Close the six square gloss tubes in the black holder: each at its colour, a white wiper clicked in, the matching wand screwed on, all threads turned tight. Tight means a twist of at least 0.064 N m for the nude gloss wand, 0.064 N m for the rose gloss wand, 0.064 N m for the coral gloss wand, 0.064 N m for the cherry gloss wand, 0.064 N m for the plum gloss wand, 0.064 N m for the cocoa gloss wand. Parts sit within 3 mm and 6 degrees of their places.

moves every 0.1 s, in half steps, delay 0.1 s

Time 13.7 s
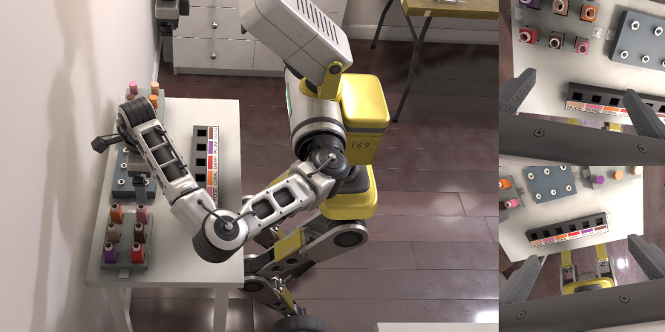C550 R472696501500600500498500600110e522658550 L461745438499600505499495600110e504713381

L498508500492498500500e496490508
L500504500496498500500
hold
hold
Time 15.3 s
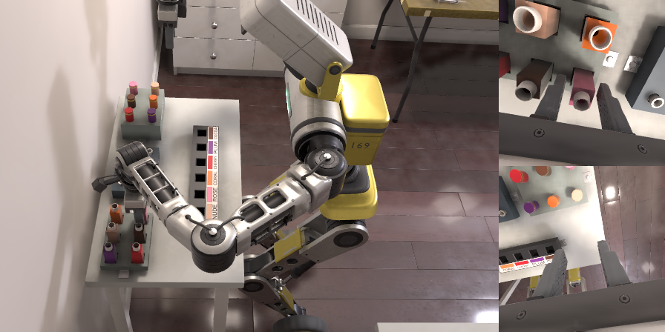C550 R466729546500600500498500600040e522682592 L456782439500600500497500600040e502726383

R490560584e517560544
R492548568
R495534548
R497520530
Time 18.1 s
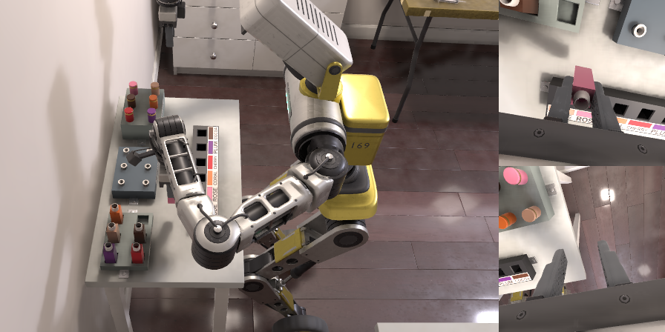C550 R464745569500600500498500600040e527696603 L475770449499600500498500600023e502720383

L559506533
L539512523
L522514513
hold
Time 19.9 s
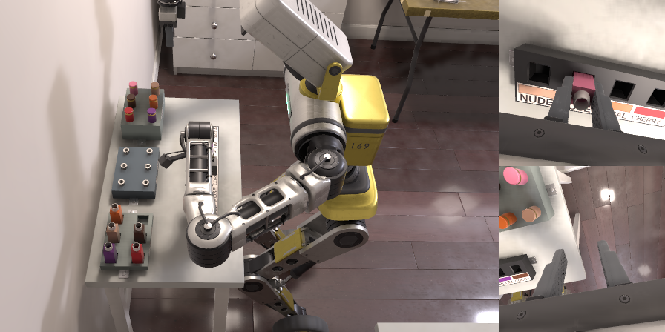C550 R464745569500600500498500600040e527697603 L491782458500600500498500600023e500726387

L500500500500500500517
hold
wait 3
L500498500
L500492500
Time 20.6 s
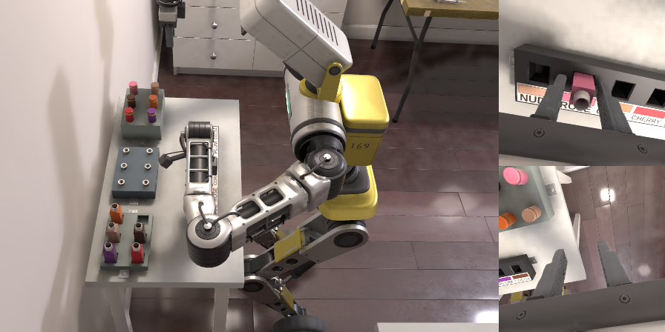C550 R464745569500600500498500600040e527697603 L491782458500600500498500600040e500726387

L500476500
L498458498
L490432490
L477412477
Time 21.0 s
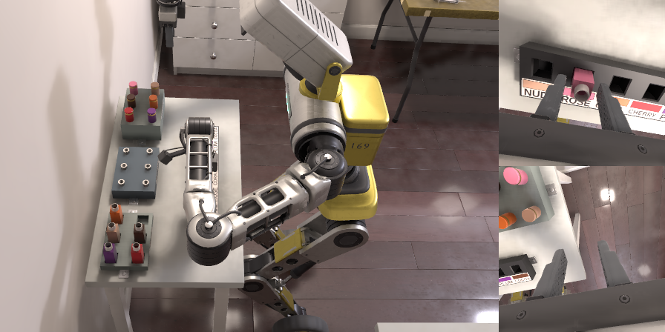C550 R464745569500600500498500600040e527697603 L491777458500600500498500600040e500724387

L453418455
L432442432e531472465
L418470418
L412492416
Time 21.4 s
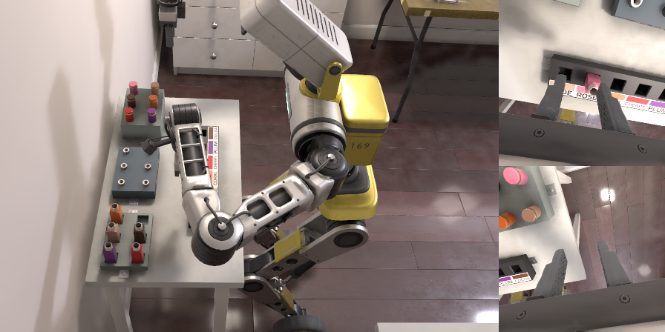C550 R464745569500600500498500600040e527696603 L484762451500600500498500600040e504717381

L412518416
L416536420
L434560434
L451578453
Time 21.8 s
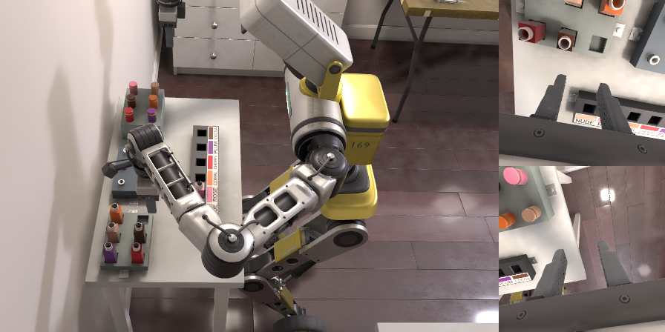C550 R464745569500600500498500600040e527696603 L465762433501600500498500600040e508719376

L473578475
L490566492
L500548500
L502530502e500504500
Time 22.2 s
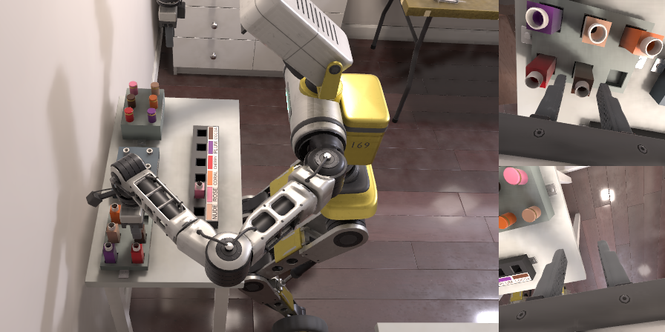C550 R464745569500600500498500600040e527696603 L456778425500600500498500600040e509725376

L500514502
hold
L500500500
hold
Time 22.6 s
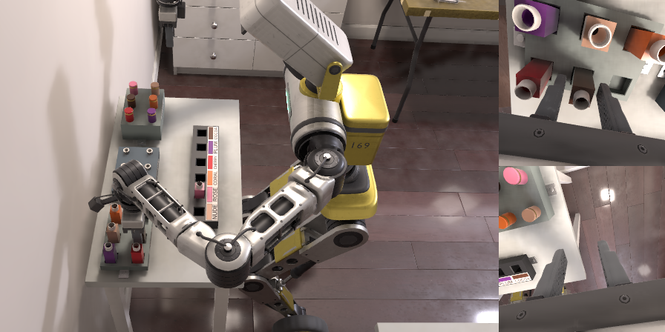C550 R464745569500600500498500600040e527696603 L456782425500600500498500600040e509726376

L500500500500500500480
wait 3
L500500500500500500495
hold
hold
L500496500
L500492500
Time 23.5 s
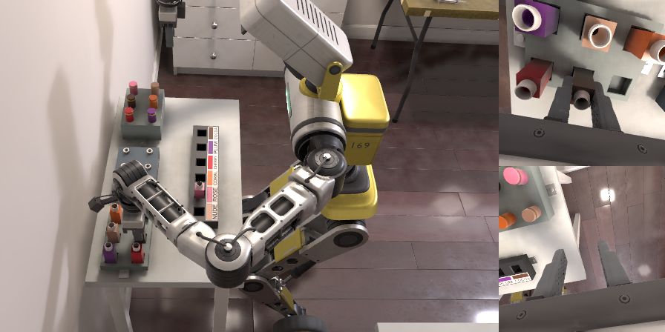C550 R464745569500600500498500600040e527696603 L456782425500600500498500600023e509726376

L500476500
L504462510
L519460548
L534466591
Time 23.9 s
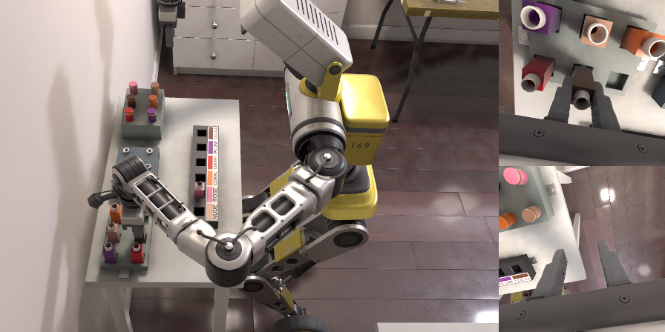C550 R464745569500600500498500600040e527696603 L456779425500600500498500600023e509724376

L541476615
L545482621e451490559
L547488623e452488567
L545490623e450492581
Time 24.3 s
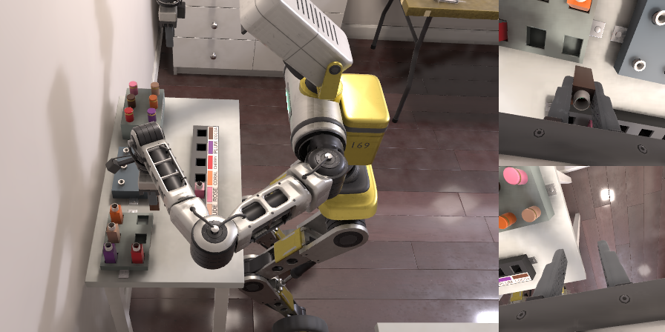C550 R464745569500600500498500600040e527696603 L465772448500600500498500600023e500722385

L545492623e454490587
L545492623e458494597
L545494621e466494601
Re500502500 L545496621
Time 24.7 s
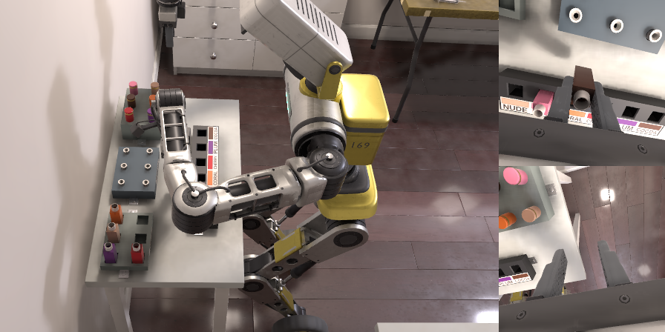C550 R464745569500600500498500600040e527696603 L474770471500600500498500600023e490720405

L545496621
L543498617
L538508601
L530508583
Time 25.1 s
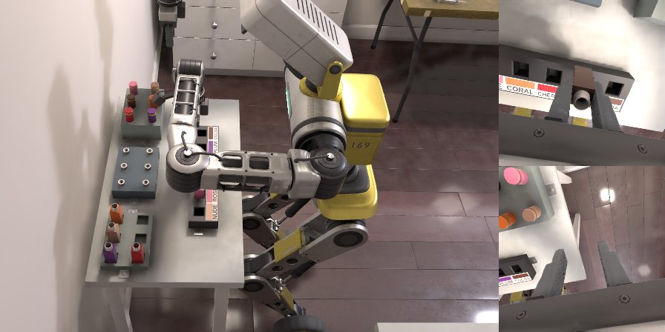C550 R464745569500600500498500600040e527696603 L484769498500600500498500600023e486718429

L521510557
L511512532
L506508514
hold
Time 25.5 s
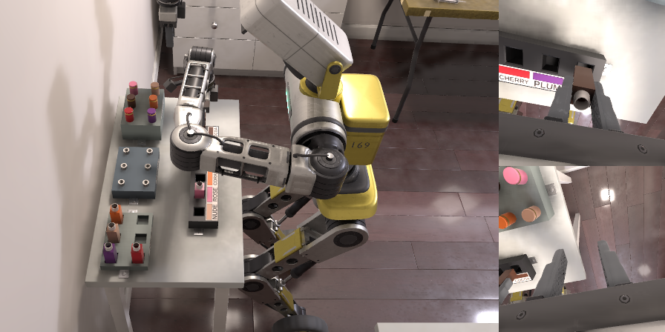C550 R464745569500600500498500600040e527696603 L489771513500600500498500600023e487720442

L500500500
hold
L500502500
L500514500
L500528500
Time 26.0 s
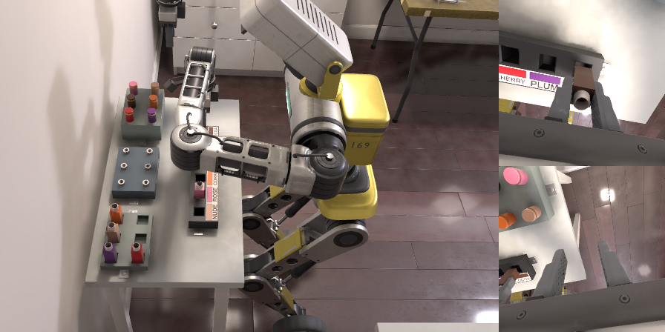C550 R464745569500600500498500600040e527696603 L490772514500600500498500600023e487720442

L500536500
L500540500
L500532500
L500522500
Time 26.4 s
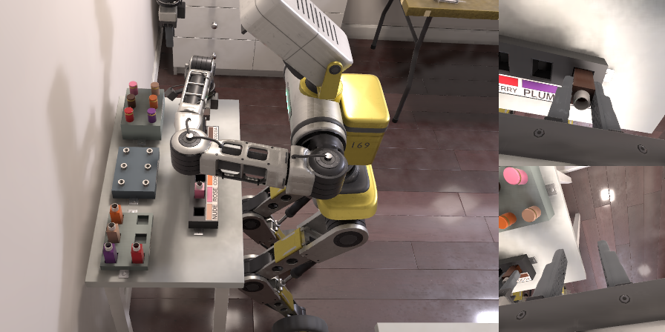C550 R464745569500600500498500600040e527696603 L490780514500600500498500600023e487724442

L500512500
hold
hold
L500500500
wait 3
L500500500500500500517
hold
hold
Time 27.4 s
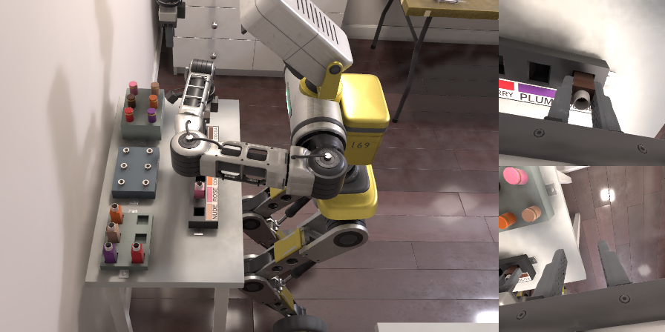C550 R464745569500600500498500600040e527696603 L490782514500600500498500600023e487725442

hold
hold
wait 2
L498498500
L498488500
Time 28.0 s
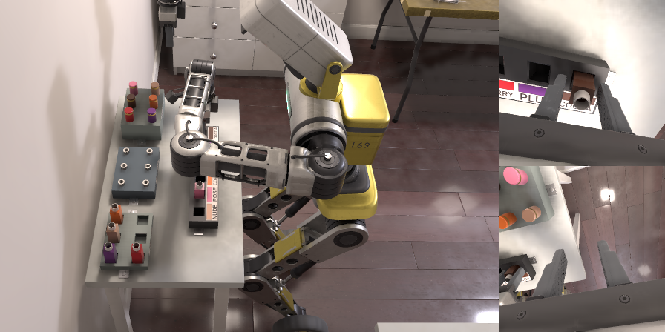C550 R464745569500600500498500600040e527696603 L490782514500600500498500600040e487725442

L500470500
L500446494
L496420484
L487412460
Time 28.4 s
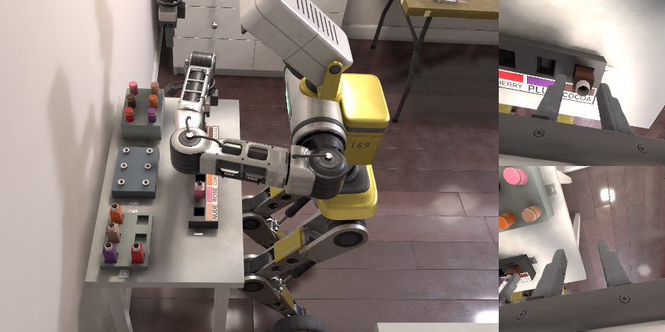C550 R464745569500600500498500600040e527696603 L489773513500600500498500600040e487722442

L474432419
L465456389
L461472377e507490386
L461480377e517494382
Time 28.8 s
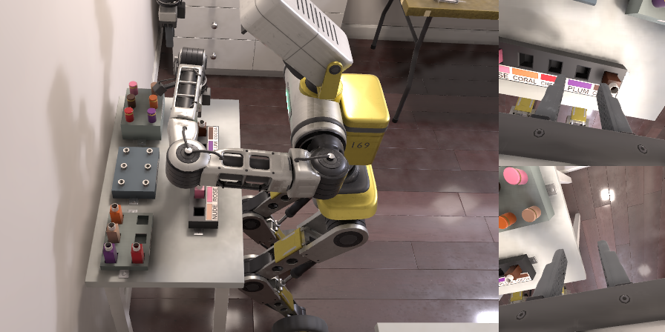C550 R464745569500600500498500600040e527696603 L484760495500600501498499600040e486716427

L461484375e527496385
L461488375498498500500
L461490375
L459496375
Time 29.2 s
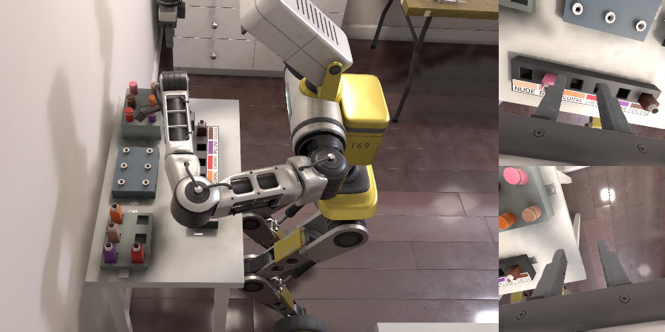C550 R464745569500600500498500600040e527696603 L475756468500600500497500600040e491715402

L459500375
L461504375
L461508375
L461516377e553506441
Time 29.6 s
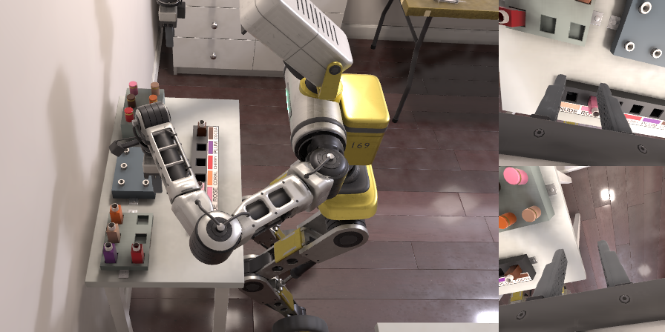C550 R464745569500600500498500600040e527696603 L467757441500600500497500600040e502718383

L461528379
L465544389
L472568411
L481582442
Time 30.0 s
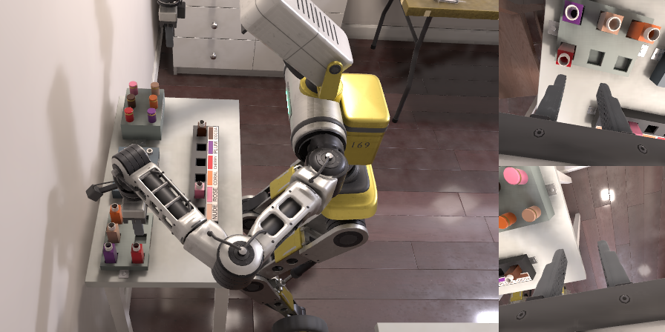C550 R464745569500600500498500600040e527696603 L459762418500600500497500600040e513721372

L491580474
L498566494
L500546500
L500526502
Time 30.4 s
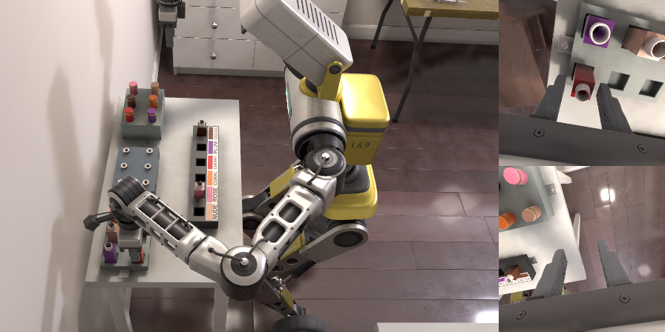C550 R464745569500600500498500600040e527696603 L457780411500600500497500600040e516727370

hold
L500502502
hold
hold
L500500500500500500480
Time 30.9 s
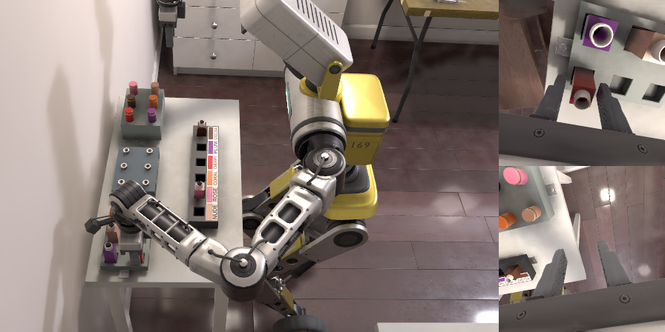C550 R464745569500600500498500600040e527696603 L457782411500600500497500600040e516728370

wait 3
L500500500500500500495
hold
L500498500
L500496500
L500486500
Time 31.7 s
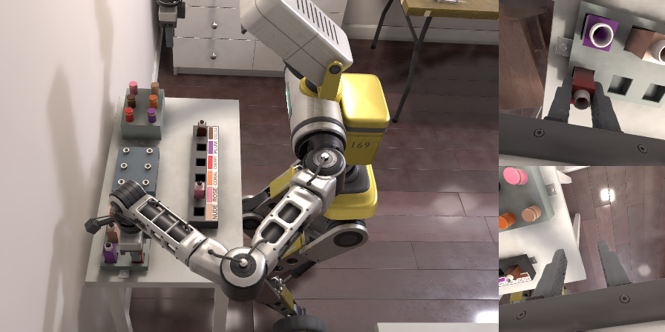C550 R464745569500600500498500600040e527696603 L457782411500600500497500600023e516728370

L502470502
L510458520
L527460561e488482508
L544470599e471484521
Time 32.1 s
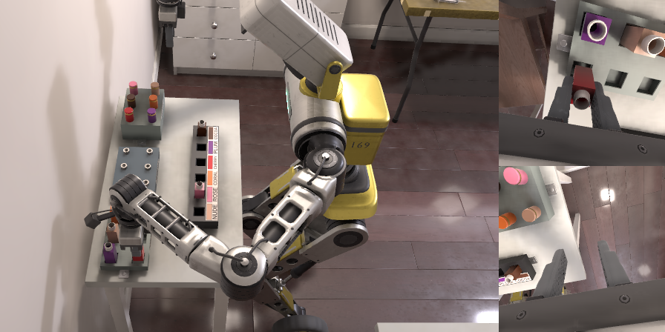C550 R464745569500600500498500600040e527696603 L457778411500600500497500600023e516727370

L551478615
L553484621
L553486621
L555488621
